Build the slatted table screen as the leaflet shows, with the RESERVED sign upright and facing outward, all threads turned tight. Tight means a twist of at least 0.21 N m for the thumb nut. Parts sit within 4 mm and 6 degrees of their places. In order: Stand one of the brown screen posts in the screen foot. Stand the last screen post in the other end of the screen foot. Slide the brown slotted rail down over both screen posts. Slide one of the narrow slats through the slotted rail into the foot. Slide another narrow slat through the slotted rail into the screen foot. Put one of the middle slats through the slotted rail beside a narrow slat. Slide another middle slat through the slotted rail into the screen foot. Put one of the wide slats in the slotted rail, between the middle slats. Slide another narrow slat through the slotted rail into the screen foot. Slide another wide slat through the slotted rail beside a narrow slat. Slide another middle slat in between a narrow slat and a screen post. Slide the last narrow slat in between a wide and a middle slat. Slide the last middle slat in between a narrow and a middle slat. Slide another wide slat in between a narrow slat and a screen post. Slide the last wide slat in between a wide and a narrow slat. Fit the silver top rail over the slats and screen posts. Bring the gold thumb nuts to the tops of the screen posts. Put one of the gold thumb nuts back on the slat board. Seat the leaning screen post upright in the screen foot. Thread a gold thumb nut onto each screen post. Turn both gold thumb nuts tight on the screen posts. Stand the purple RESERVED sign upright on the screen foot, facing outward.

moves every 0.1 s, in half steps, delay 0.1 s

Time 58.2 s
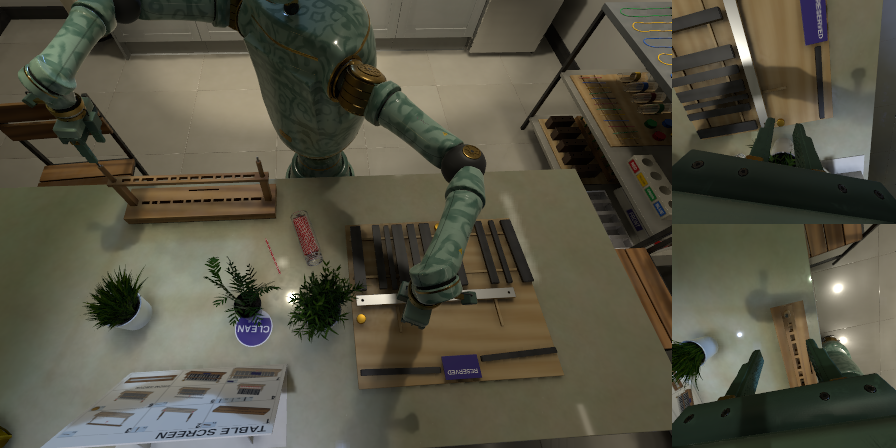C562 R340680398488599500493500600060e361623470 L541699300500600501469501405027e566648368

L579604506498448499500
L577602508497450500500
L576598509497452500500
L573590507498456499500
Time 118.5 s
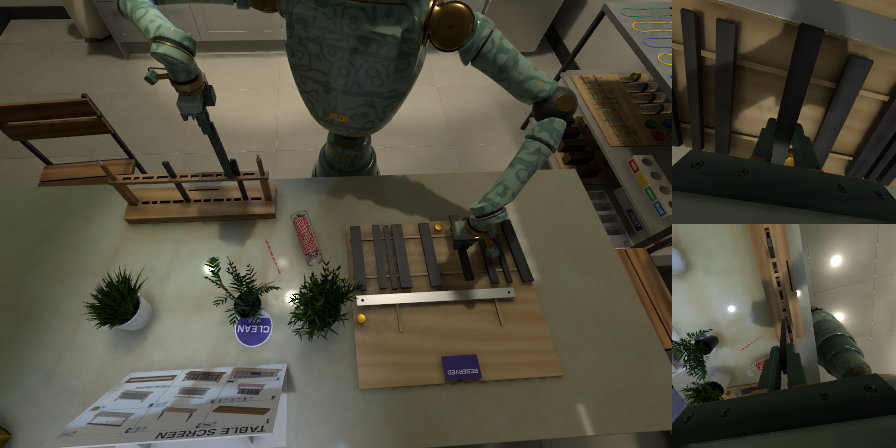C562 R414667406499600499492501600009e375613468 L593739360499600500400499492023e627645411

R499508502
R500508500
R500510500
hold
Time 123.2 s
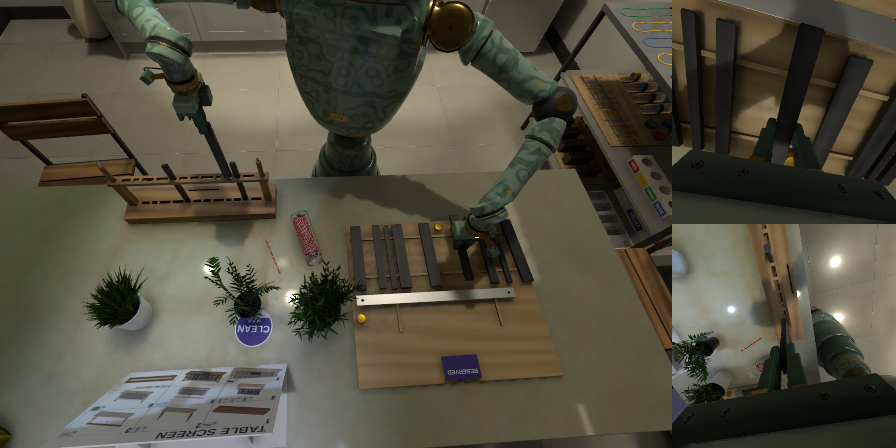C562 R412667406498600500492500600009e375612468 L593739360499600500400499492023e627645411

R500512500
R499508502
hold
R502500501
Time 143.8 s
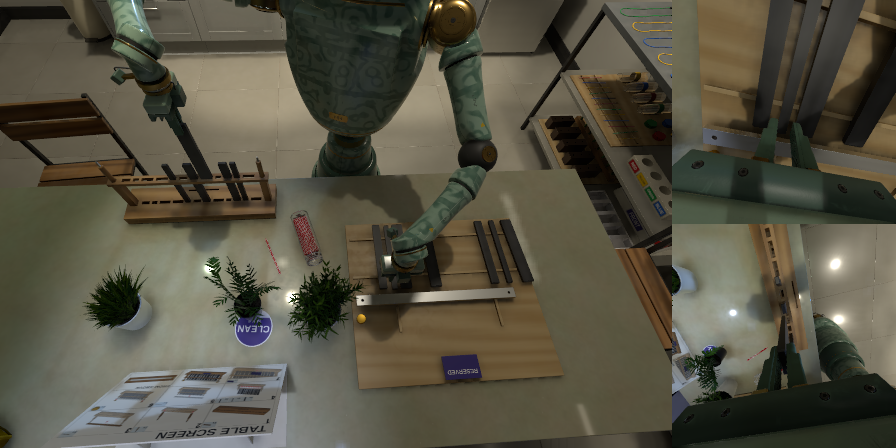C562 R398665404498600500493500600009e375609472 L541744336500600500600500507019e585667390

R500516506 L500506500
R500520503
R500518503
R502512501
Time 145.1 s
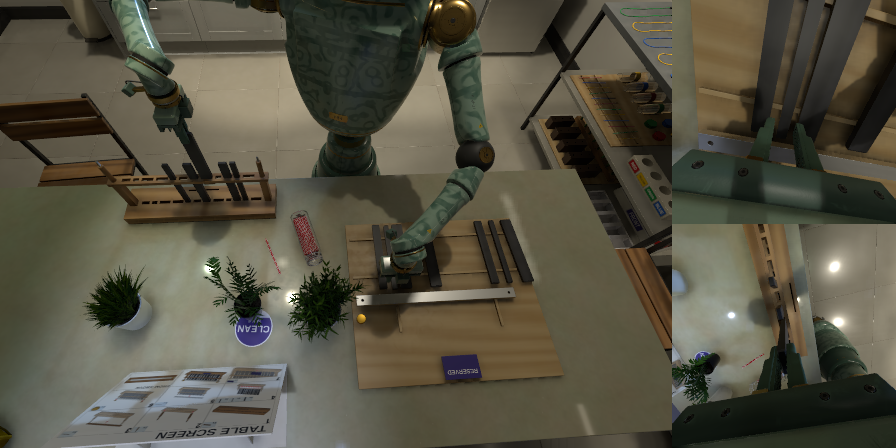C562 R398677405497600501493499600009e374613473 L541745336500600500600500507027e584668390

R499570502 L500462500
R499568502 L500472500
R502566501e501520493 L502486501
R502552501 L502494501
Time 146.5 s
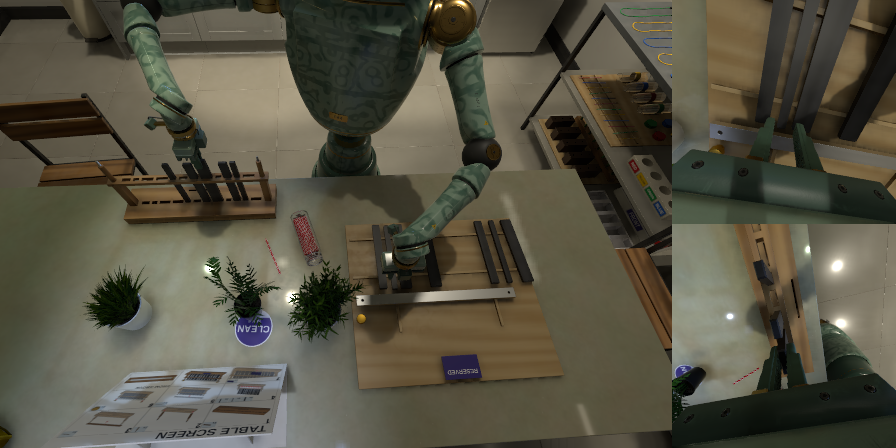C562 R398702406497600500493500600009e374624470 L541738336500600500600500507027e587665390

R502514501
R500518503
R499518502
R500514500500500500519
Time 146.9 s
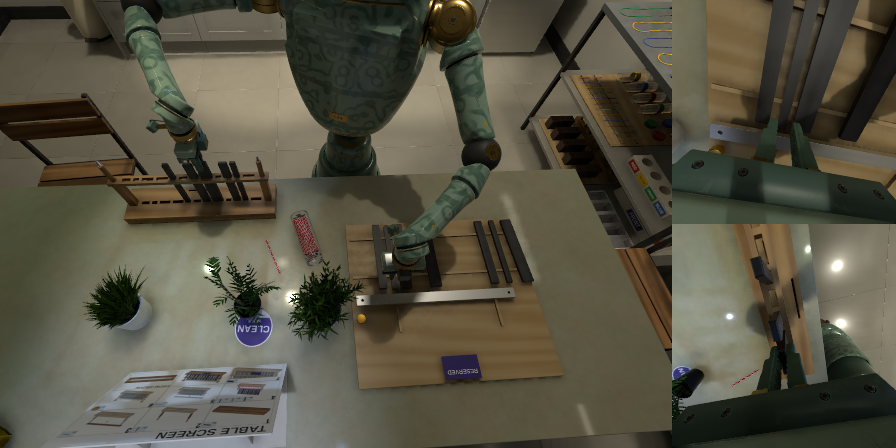C562 R398705406497600500493500600009e374625470 L541738336500600500600500507019e587665390

R500514503
L499500502
hold
R502494501
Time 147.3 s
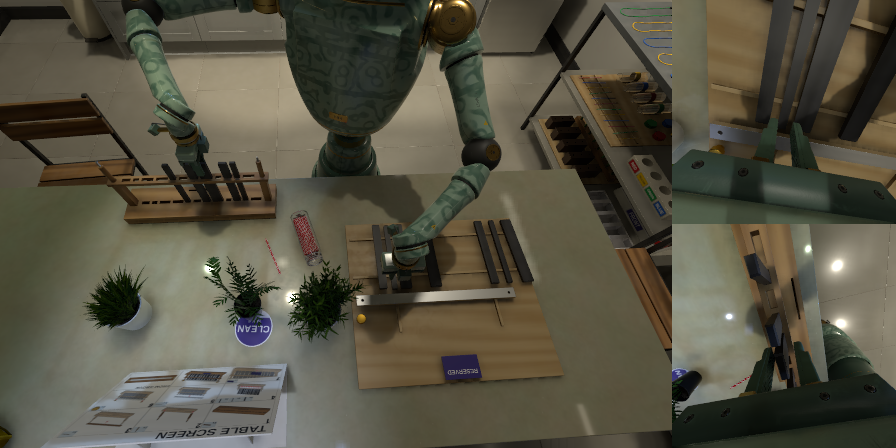C562 R398707406497600500493499600028e374626469 L541738336500600500600500507019e587665390

R500482500
R500466500
R500448500
R502436501
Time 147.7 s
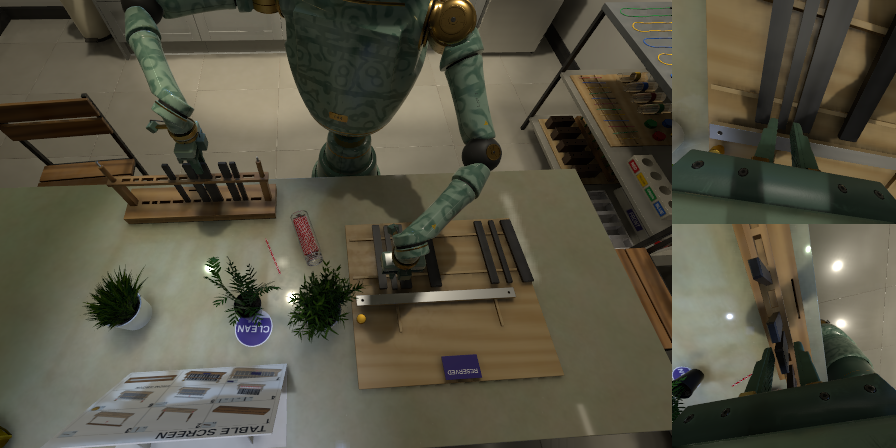C562 R398703406497600500493500600028e374625470 L541738336500600500600500507019e587665390

R502446501
R502462501
R502482501
hold
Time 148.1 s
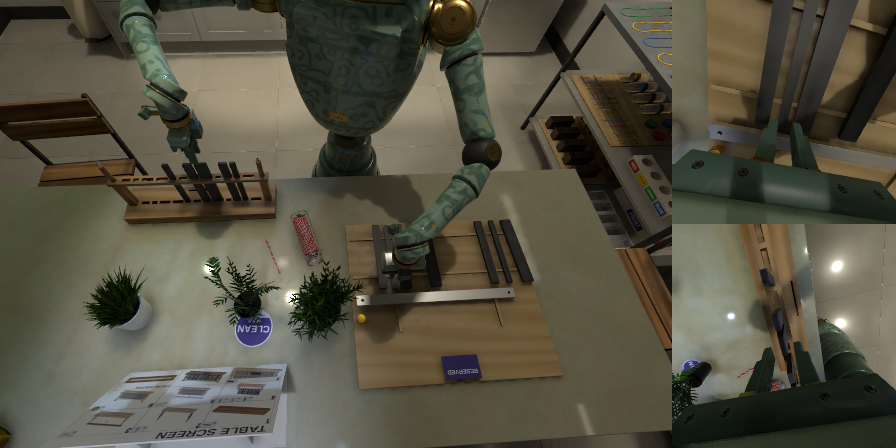C562 R398692406497600500493500600028e374621472 L541738336500600500600500507019e587665390

hold
L500506500
L500514500
L500526503
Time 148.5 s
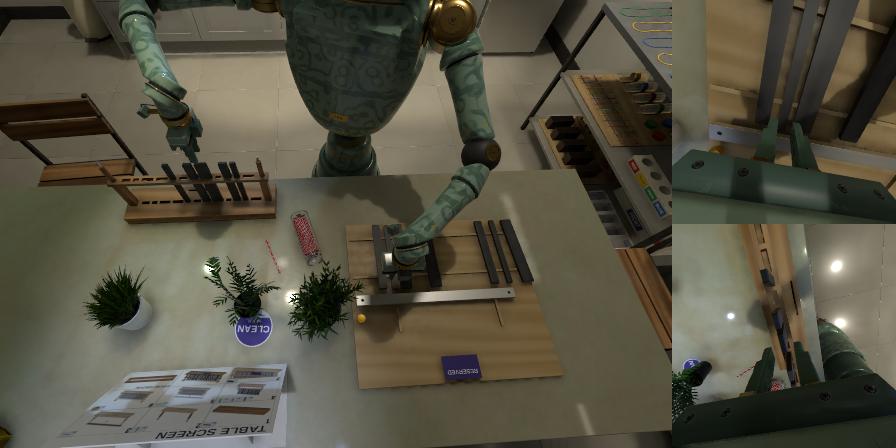C562 R398692406497600500493500600028e374620472 L541739336500600500600500507019e587666390

L500532503
L500528503
L500518500
L500510500
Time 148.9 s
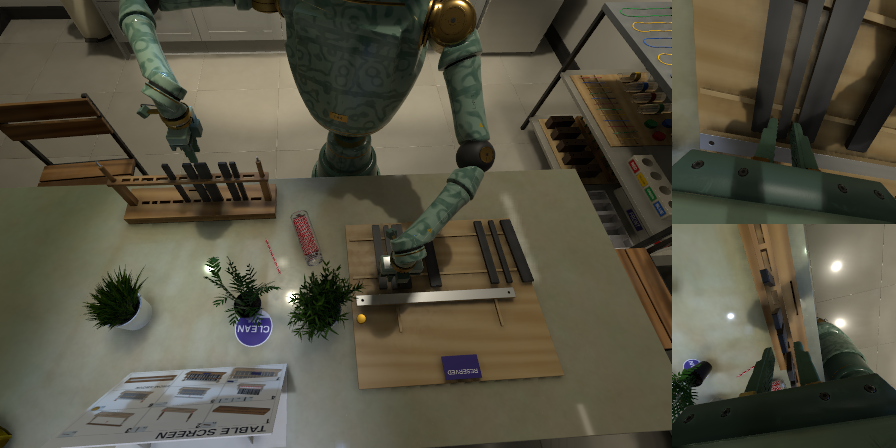C562 R398692406497600500493500600028e374620472 L541745336500600500600500507019e584668391

hold
hold
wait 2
L502502501
L502506501
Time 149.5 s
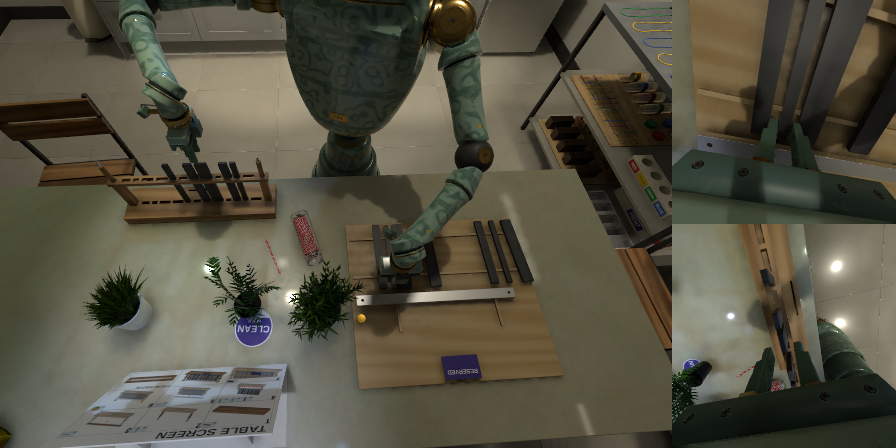C562 R398692406497600500493500600028e374620472 L541746336500600500600500507019e583668391

L500512503
L500516503
L502518501
L500516500
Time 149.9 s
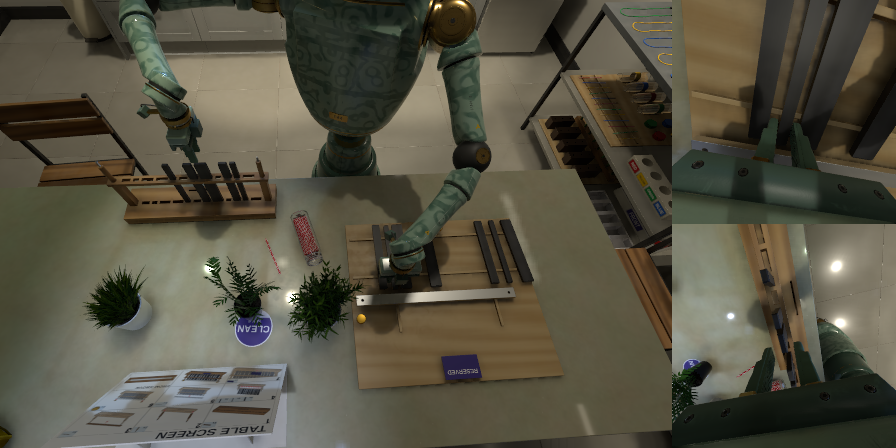C562 R398692406497600500493500600028e374620472 L541749336500600500600500507019e583669391

L500512500
L500508500
hold
hold
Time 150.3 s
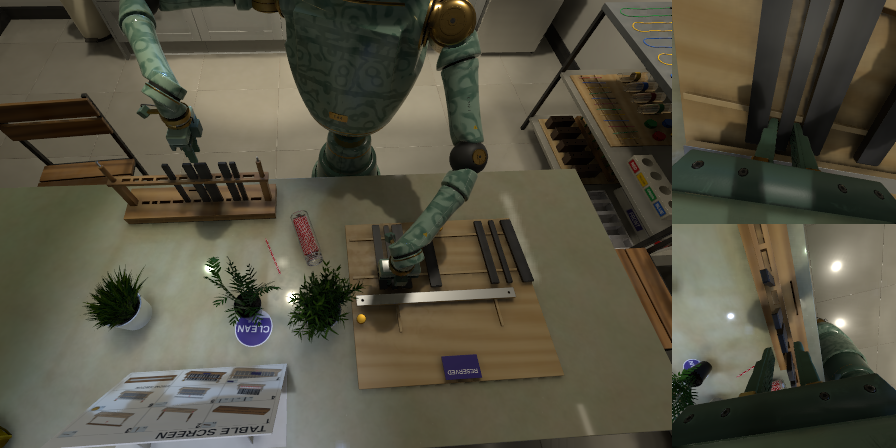C562 R398692406497600500493500600028e374620472 L541752336500600500600500507019e581670391

hold
L500498500500500500481
hold
hold
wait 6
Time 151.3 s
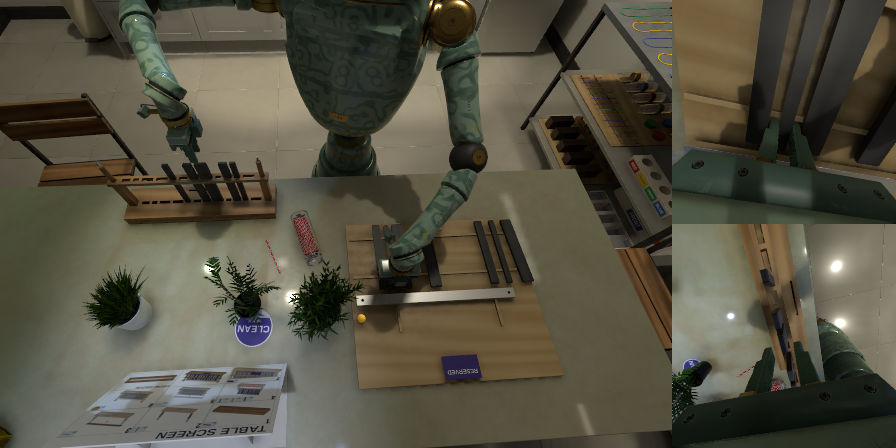C562 R398692406497600500493500600028e374620472 L541752336500600500600500507015e581670391

hold
R516496493500492494500 L502490501
R537492484496480489508 L500476503
R567484470491464479500 L497456503500498503500
R595478459488448471500e510502467 L492442506502492507500
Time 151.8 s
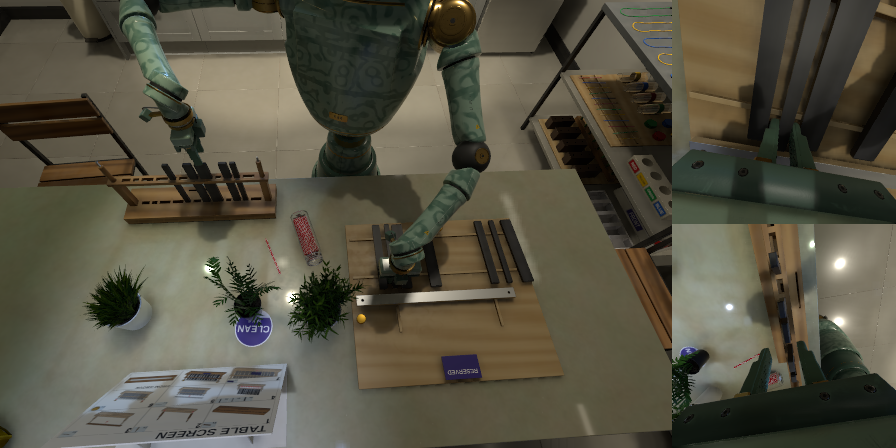C562 R403691403502600498483502599036e374621470 L541748336500600500600500507015e582670391

R614474452483438467500 L476442519506478515500
R622472446476436467500 L457450532511462525500
R622470446469436466500 L443460546518448534500
R621470447466438466500 L429466556525438539500
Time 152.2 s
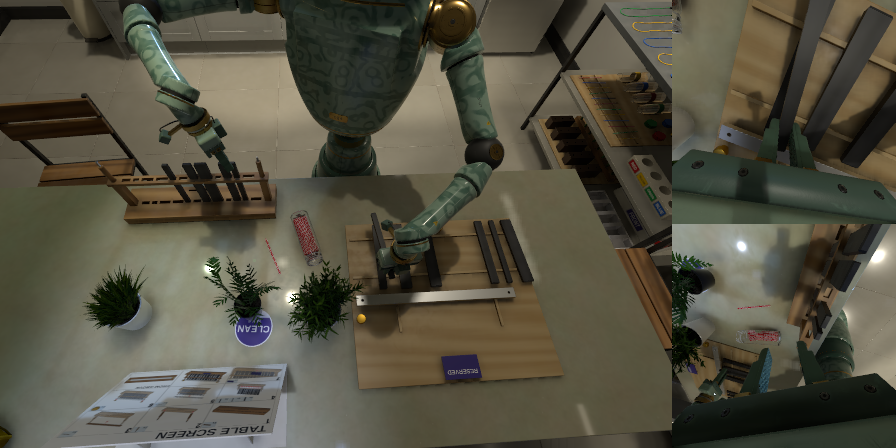C562 R427686393528596492445523580036e377623462 L534737341486599503595512527015e590667392

R621468447462440468500 L424468559532434540500
R621470447458442469500e529538454 L424468559537434539500e521508518
R615476451458452472500e534538450 L425468557541438538500
R607484454463462476500 L426466560546442536500
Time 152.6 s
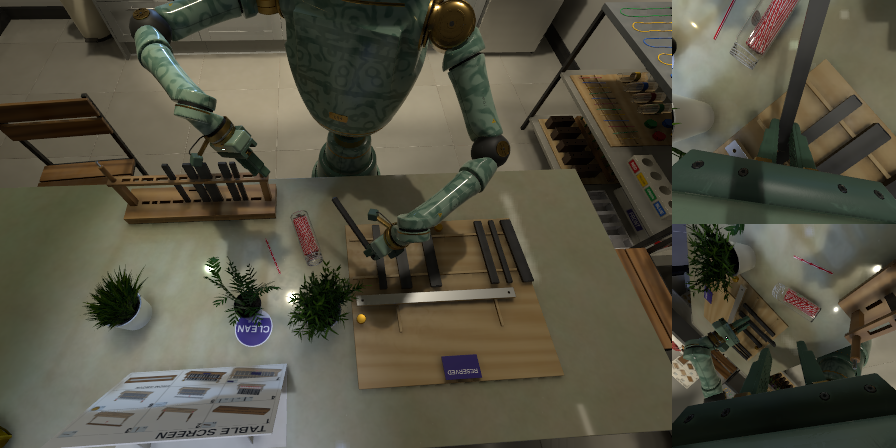C562 R453680382554583486427555541036e382630452 L519730353456589512566523571015e595668396

R581498466475476484500 L428466557550446534500
R552508479486488491500 L437468549547454532500
R525508492 L455476535536468523500
R510504498 L471484522522480514500
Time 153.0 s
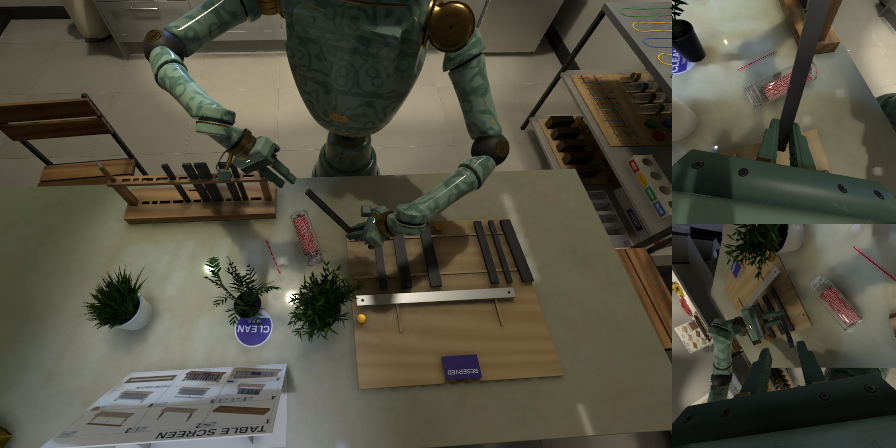C562 R468680375565574484428567520036e389637443 L505723364432571519532506595015e597672400

L487494512510492506500
L496498505
hold
hold
R504504501
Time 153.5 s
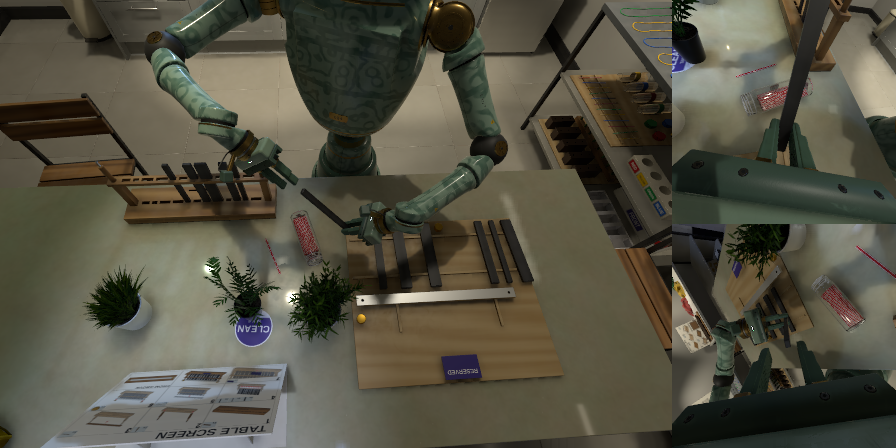C562 R468680375565574483428567520036e390638443 L503722366428567520527500596015e597674402

R510512501
R521526500
R528536498498498499500
R531540497
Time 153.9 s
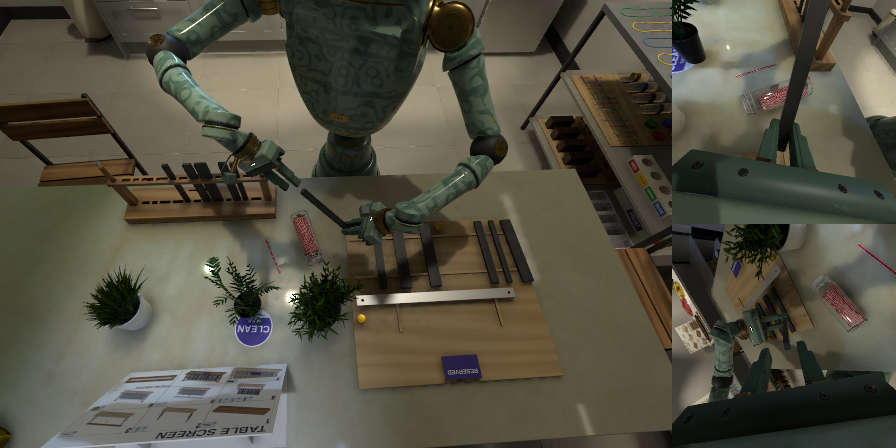C562 R471683375565574483428567520036e391640442 L503722366428567520527500596015e597674402

R530538499
R523530501498500499500
R514518502498500499464
hold
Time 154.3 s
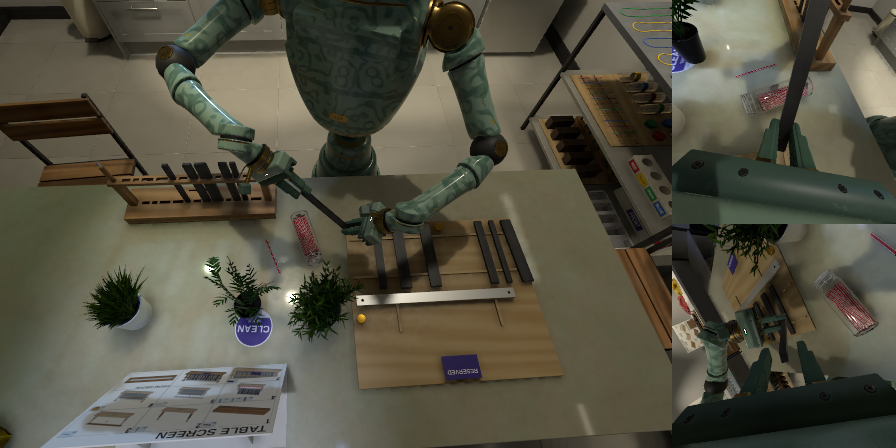C562 R477691374566573483429568518036e395645440 L503722366428567520527500596015e597674402

hold
R500500500
L500498500500500500514
hold
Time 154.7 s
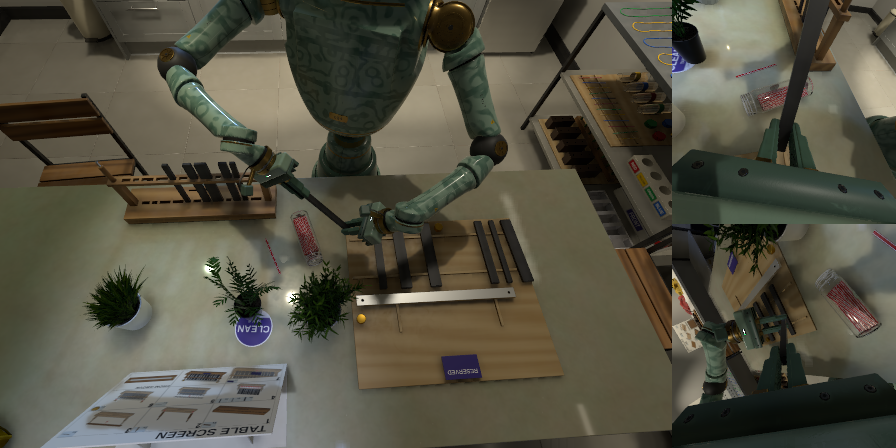C562 R478692375566573483429568518009e395646440 L503722366428567520527500596015e597674402

hold
hold
L502498501
R496496502 L508492499
R487496502502502501500 L521484497
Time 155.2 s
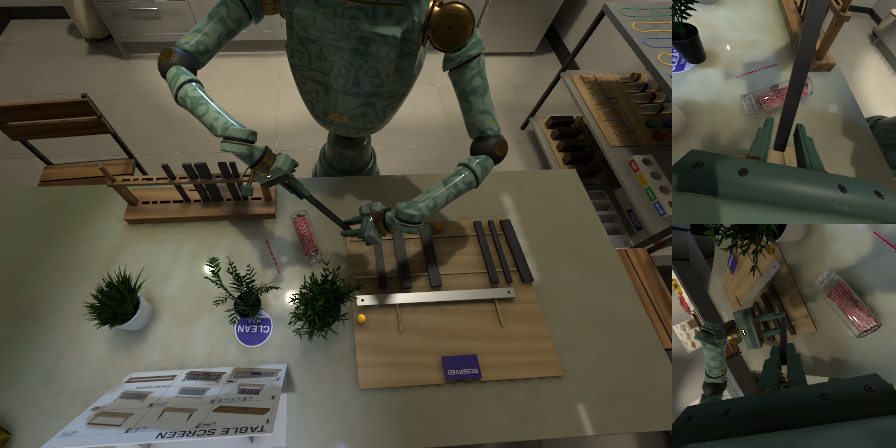C562 R478692374566573483429568518009e395646440 L503722366428567520527500596029e597674402

R462490505509510505500e481476510 L543478492493504496500
R434484510516516509500e470462519 L564478489484514491516
R405476514522522511500e461452530 L586494489470528483500
R385472515525526514500 L601514492459542474500
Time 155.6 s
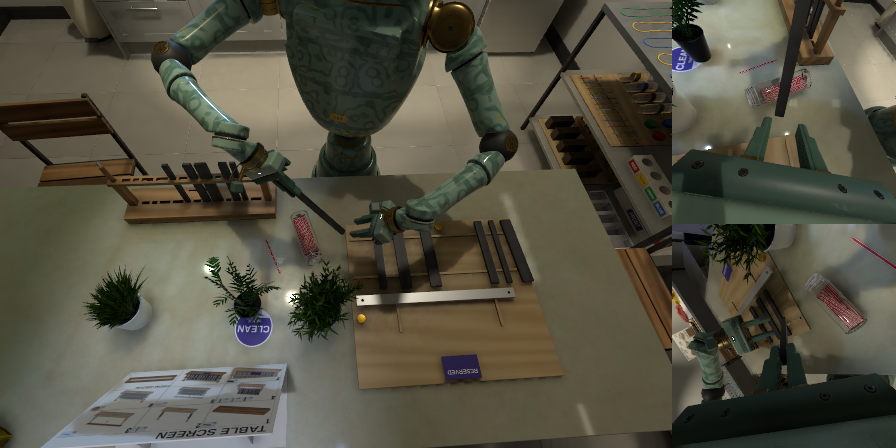C562 R470690375562576483428564527009e391641442 L511718364431570519531505595045e604669402

R375470515527530515500 L610528494453552468500
R372470515527532518500 L614532492453558466500
R372470518527532518500 L617534492457562461500
R372468518524532518500e477450533 L619532493463564461500
